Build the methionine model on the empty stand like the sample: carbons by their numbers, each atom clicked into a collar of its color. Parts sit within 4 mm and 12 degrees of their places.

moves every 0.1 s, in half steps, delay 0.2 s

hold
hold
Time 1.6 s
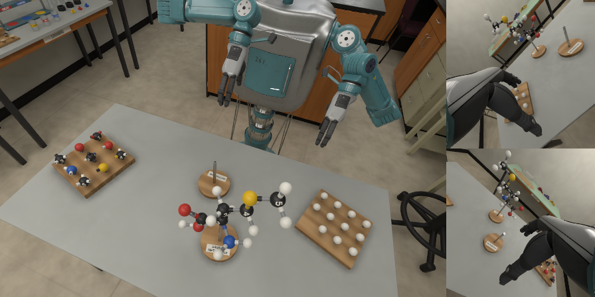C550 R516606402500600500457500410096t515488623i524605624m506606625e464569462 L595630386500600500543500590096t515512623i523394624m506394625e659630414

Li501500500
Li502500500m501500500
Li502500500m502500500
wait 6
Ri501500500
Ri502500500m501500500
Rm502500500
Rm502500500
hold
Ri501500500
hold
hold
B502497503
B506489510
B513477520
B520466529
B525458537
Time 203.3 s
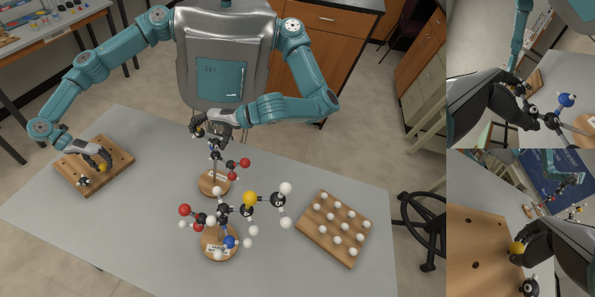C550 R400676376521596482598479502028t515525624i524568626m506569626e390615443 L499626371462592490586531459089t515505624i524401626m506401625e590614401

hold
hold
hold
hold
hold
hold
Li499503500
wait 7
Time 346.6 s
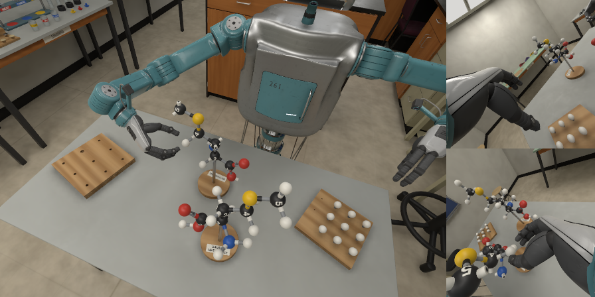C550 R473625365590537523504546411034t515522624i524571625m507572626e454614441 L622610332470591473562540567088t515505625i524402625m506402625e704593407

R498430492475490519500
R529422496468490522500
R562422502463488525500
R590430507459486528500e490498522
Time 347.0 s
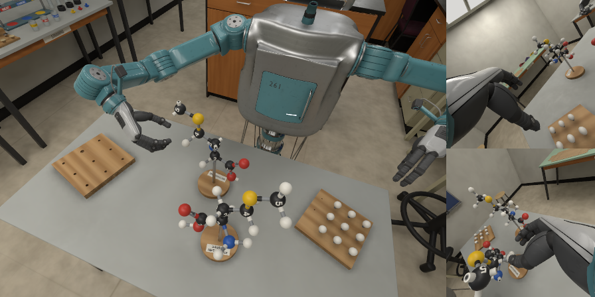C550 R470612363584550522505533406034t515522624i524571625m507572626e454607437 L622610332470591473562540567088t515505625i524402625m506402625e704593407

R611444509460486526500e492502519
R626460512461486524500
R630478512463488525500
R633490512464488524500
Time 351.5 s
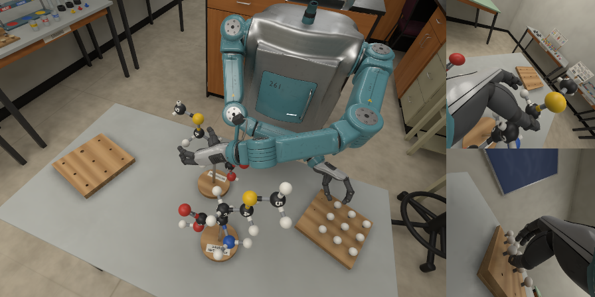C550 R614676348515572432569444455035t515522624i524571625m507572626e523644419 L489624366458533584577464552088t515505625i524402625m506402625e598599361

hold
hold
hold
R501502498t500505500i500495500m500494500 L499502502t500495500i500506500m500506500
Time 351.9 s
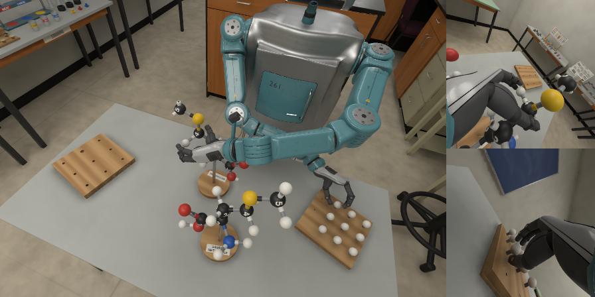C550 R615678346515572432569443455035t515522624i524571625m507572626e525645419 L488625369458533585577464552088t515505625i524402625m506402625e597600361

R499504497t500510500 L498502503t500489500i500511500m500511500
Rt500507500i500495500m500494500 Lt500489500i500511500m500511500
Ri500495500m500494500 Lt500496500i500505500m500505500
Rt500503500i500495500 Li499501500m500501500
Rt500503499i500499499m500498499 Lt501484501i499507501m500507500
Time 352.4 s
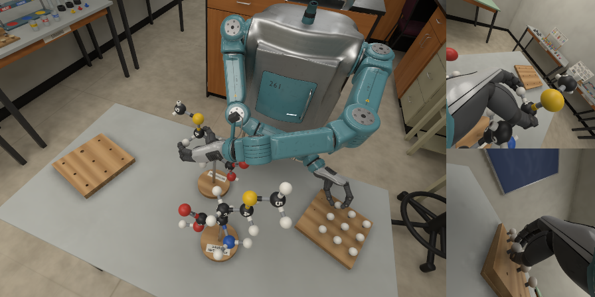C550 R615679345515572432569444455022t516529624i524566626m507566626e526645419 L488625369458533584577464553074t515499624i524410625m506410625e597600362

Rt500507498i499498499m500498498 Lt502468498i499514500m500514498
Rt500508498 Lt502459495i498520499m500519497
Rt500508498i499496499m500496499 Lm500519497
Lt502459493i498521498m500521496
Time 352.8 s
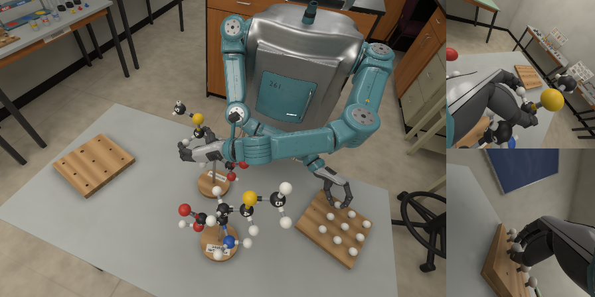C550 R615679345515572432569444455019t515530624i524565625m507564625e526645420 L488625369458533584577464552071t515497625i524411626m506411625e597600362

hold
Ri500496499
hold
hold
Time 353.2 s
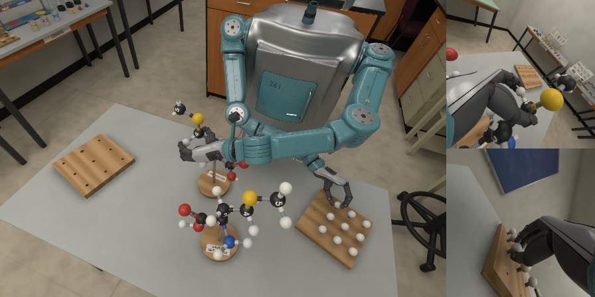C550 R615679345515572432569444455019t515531624i523565625m507564626e526645420 L488625369458533585577464552069t515496625i525412625m506412625e597600362

Lm500519497
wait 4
Lt501477499i498511500m501511499
Lt500498500i500501500m500501500
Lt500501500i500499500m500499500
Lt500501500i500498500m500498500
Lt500501500i500498500m500498500
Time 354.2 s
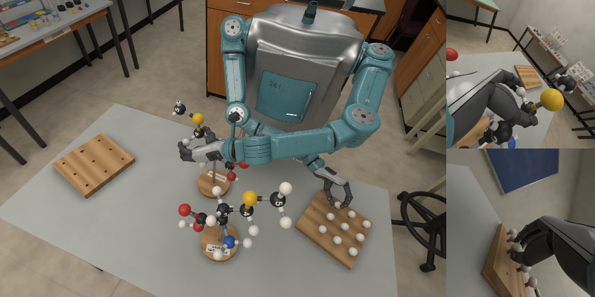C550 R615679345515572432569444455019t515531624i524565625m507564626e526645420 L488625369458533584577464553073t515498625i525411625m505411625e597600362

Lt500501500i500498500m500497500
Lt500507500i499492500m500492500
Lm501493500
Lt500503500
Rt502507498
L503498495
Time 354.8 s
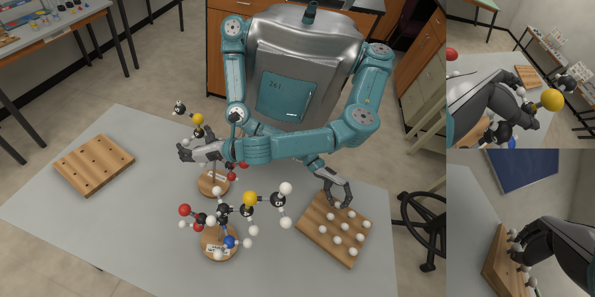C550 R615679345515572432569444455019t515531624i524565625m507564626e526645420 L488625369458533584577464552087t515505625i525403625m505403625e597600362

L509494484
L513488475
L514482473502502501500
L512472479504504505500
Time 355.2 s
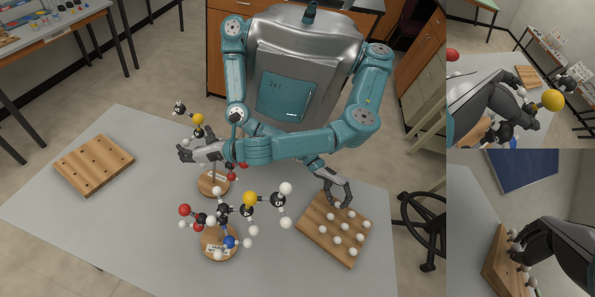C550 R615679345515572432569444455019t516530624i524565625m507564626e526645420 L488625368458533584577464552088t515504625i524402625m506402625e597600361

L510454492506510512500
L508432506509512518500e499490497
L509408516510514524500
L514386522511514527500
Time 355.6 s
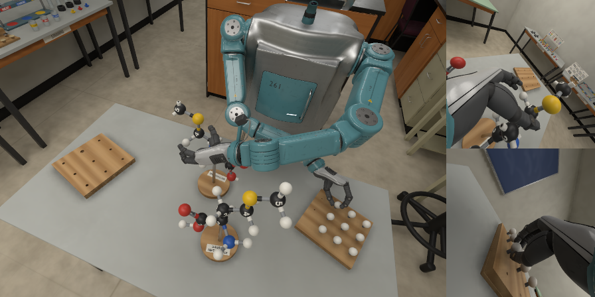C550 R615679345515572432569444455019t516530624i524565625m507564626e526645420 L491619364460529587580466549088t515504625i524402625m506402625e598599361

L518372527508514530500
R500488500 L523364526509512533500e517478490
R500464500 L530362521508508535500e522478489
R494438501505500496500 L538362512507504536500e526482487
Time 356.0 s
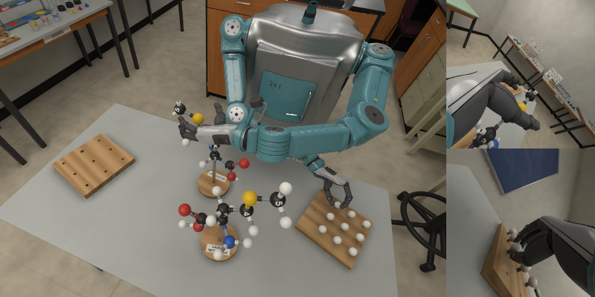C550 R615679345515572432569444455019t516530624i524565625m507564626e526645420 L494596368464516592590479539088t515504625i524402625m506402625e599596360

R488416504510502492500 L545364505503500538500e531486487
R477400508514504487500t499507498 L553368493502496540500e535492488
R465382512516504484500 L566372482500490542500e546494486
R454374514519502484500e433434456 L583390472498484542500e557508484
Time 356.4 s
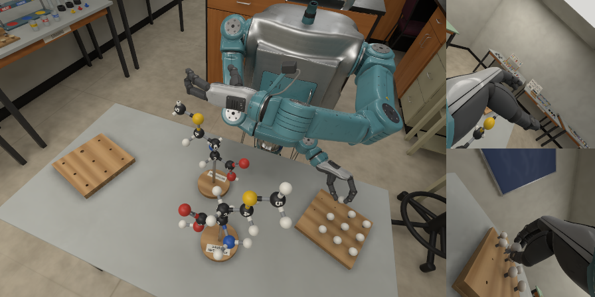C550 R613667346517574435568443453019t517530624i524565625m507563626e521640415 L501567371465504594594501535088t515504625i524402625m506402625e605592357

R446368514519502484500e426408449 L601410460494476540500e566534485
R439370514519504484500e421396455 L617438447491470538500e577554490
R432374514520504482500e423406474 L629468441487464533500
R427374515520504482500e426420490 L635498445483460527500
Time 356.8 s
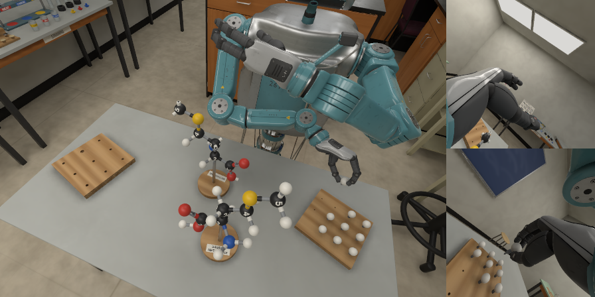C550 R605642349524579444560442445019t515530624i524565625m507563626e508627406 L518543365454494589584529545088t515504625i524402625m506402625e617593354

R424378515520504482500e427430500 L637524454482458519500
R418380514523504482500 L634546461482460512500
R412384515523504482500 L629562468484462506500
R405388514522504479500e429454529 L625574477483464500500
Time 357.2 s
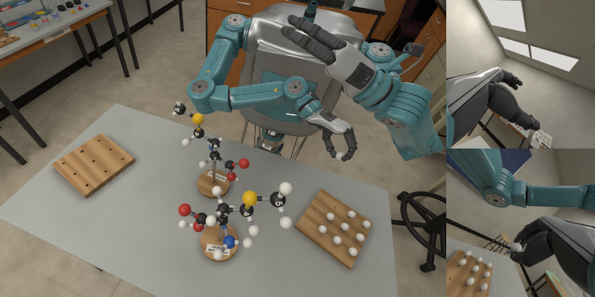C550 R590616353533582454551443435019t515530624i524565625m507563626e492610403 L545540353432492573561550562088t515504625i524402625m506402625e641605354

R400394514522504479500 L621584487482466495500
R397402511525504478500 L615588495484468491500
R396414510525504478500 L607586501485472490500
R394424509523506477500 L597582504485474487500
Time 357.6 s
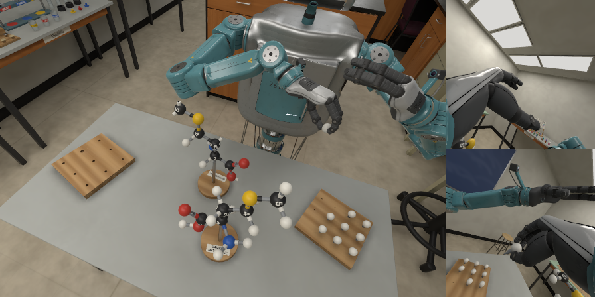C550 R572593357544583466542448426019t515530624i524565625m507563626e477599409 L571555347415499552542559569088t515504625i524402625m506402625e669616367

R391434510523506477500 L591582509486476485500e553546600
R386442511525504478500 L590582511487478484500e527564599
R377454509528504478500 L593588513488478482500e512568606
R367464510530504474500 L598594517488476479500e506562614
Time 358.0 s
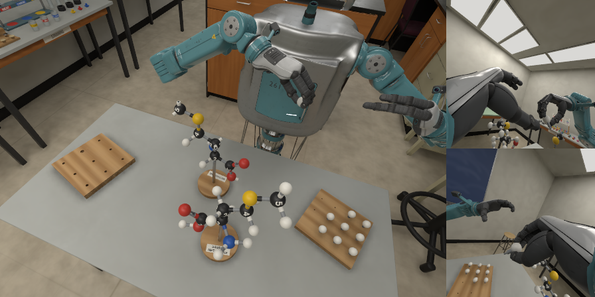C550 R550577360556580478531455416019t515530624i524565625m507563626e464594419 L591572347406512533532564570088t515504625i524402625m506402625e686624388

R359482510532506471500 L603598523487476476500
R355500509532506471500 L603600527487478474500
R356518507532504471500t501507498m499496498 L602602532487478469500
R360536505532504471500 L601604533488480468500
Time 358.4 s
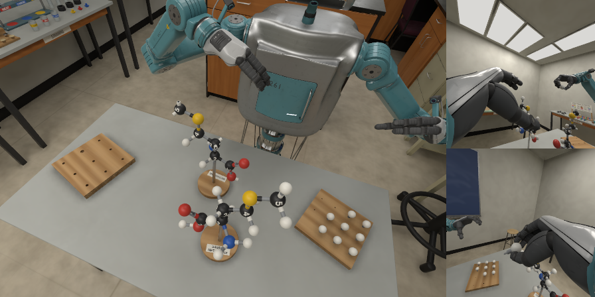C550 R524569363570571492521469407019t515530624i524565625m507563626e455595431 L611591350405527514529567569088t515504625i524402625m506402625e688637412

R367556503531506473500 L600604538490482466500
R371572500532506476500 L598604541489482463500e479508593
R380586502532504476500 L594604543489484460500e480500588
R390596501530504474500 L593606545491484457500
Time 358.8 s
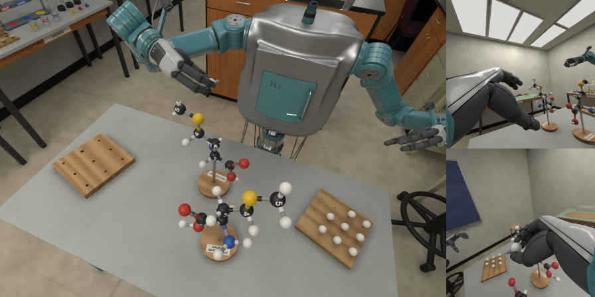C550 R495575365583555503513486402018t516530624i524565625m506563625e450600441 L632612356413548496533567567088t515504625i524402625m506402625e684644433

R401606502530504474500 L589606547493486454500
R414612504530504474500 L585606549493488451500
R439608507528504478500 L571598545494490449500
R464594509524504480500 L557588537495492451500
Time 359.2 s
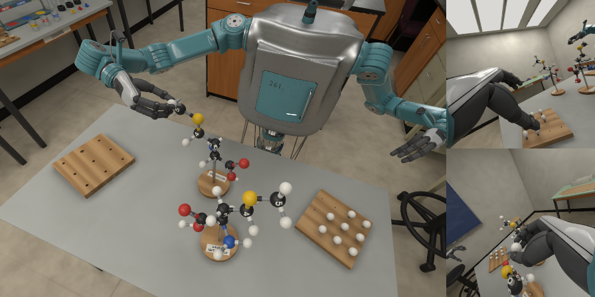C550 R471593366593537510509505401018t516530624i524565625m506563625e450606445 L652634365432571481545560566088t515504625i524402625m506402625e679644450

R493558514517504485500 L538564526496494456500
R512524518510502492500 L520542516498496464500
R514502515504500498500 L509520508499498480500
L502508504500500493500
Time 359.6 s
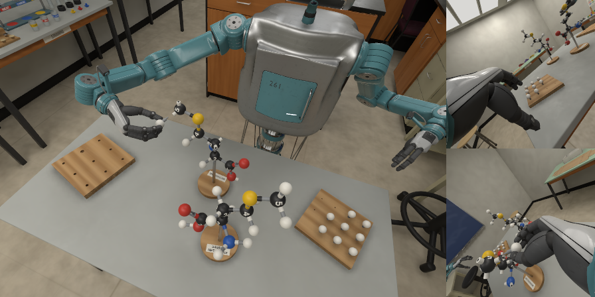C550 R463611368597520512508521403018t516530624i524565625m506563625e452612445 L665652372461588474559546567088t515504625i524402625m506402625e674643460

R503500499502500501500
hold
R500500500
hold
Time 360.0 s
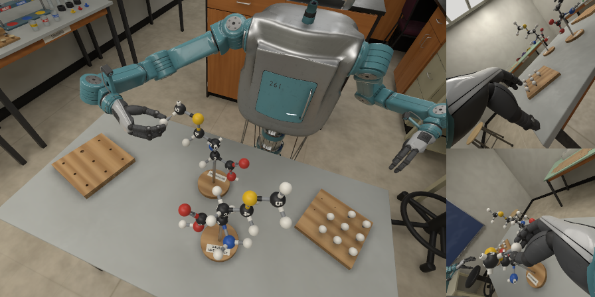C550 R465611370597519513508523403018t516530624i524565625m506563625e451613448 L667655373470591473562541567088t515504625i524402625m506402625e673643462

hold
R502498501500502500500
R502498504499502502500
R502498504
R503498502e495496511
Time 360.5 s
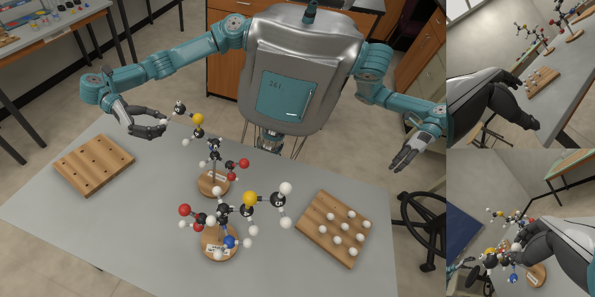C550 R465611370597519512508523403018t516530624i524565625m506563625e451613449 L667655373470591473562541567088t515504625i524402625m506402625e673642462

R503498502
R502498504
R507496505
R508496506501500498500
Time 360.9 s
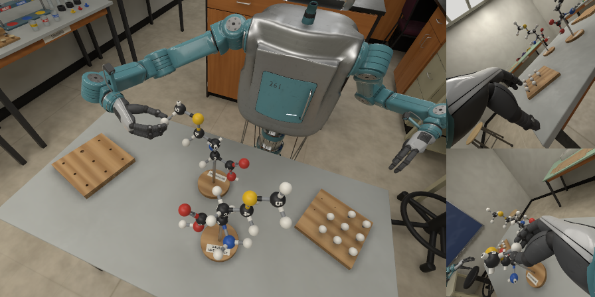C550 R466611371597520512507523403018t516530624i524565625m506563625e450613451 L667655373470591473562541567088t515504625i524402625m506402625e673643462

R507500505505500493500i499496499m501498499
R501504503508500491500
hold
R500502500502500497500
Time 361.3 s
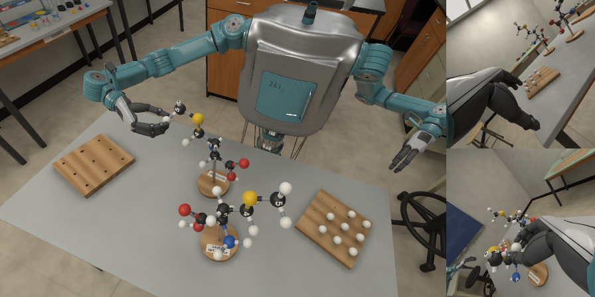C550 R467610372598518512508524403019t516530624i524565625m506563625e450613452 L667655373470591473562541567088t515504625i524402625m506402625e673643462

hold
R500500500
hold
hold
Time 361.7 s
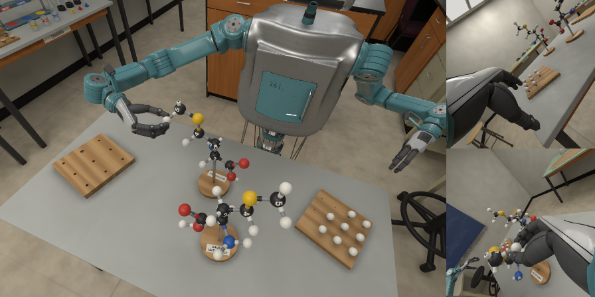C550 R467611372598514512508526404019t516531624i524565625m507564625e450614452 L667655373470591473562541567088t515504625i524402625m506402625e673643462

Rt500503500i500498500m500498500
Rt501500500i500499500m500499500
Rt500499500i500501500m500501500
Rt500499500i500502500m500502500
Rt500498500i500503500m500503500
Rt500497500i500503500m500503500
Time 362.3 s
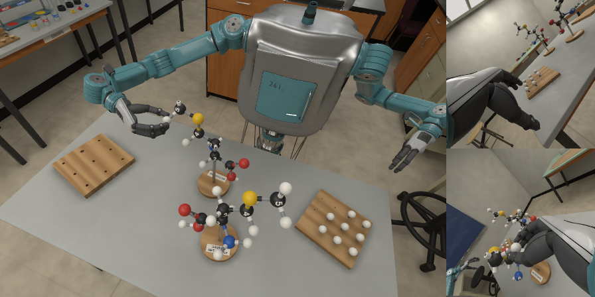C550 R467611372598514512508526404021t516529624i524566625m507564625e450614452 L667655373470591473562541567088t515504625i524402625m506402625e673643462

Rt500491500i500508500m500509500
Rt499486500i500513500m500514500
Rt499482500i500517500m500517500
Rt499481500i500518500m500518500
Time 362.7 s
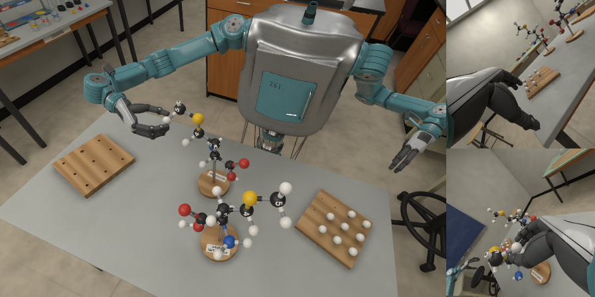C550 R467611372598514512508526404033t516523624i524572626m507571625e450614452 L667655373470591473562541567088t515504625i524402625m506402625e673643462

Rt500481500i500518500m499518500
Rt500486500m499513500
hold
hold
